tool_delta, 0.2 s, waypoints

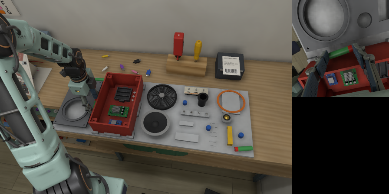R -306 783 525, -1 100 0, 18 0 98, 64. Base. Camera 862, -7 82 57, 100 9 0

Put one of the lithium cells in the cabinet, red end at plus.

R498502451500500502494 B500500500
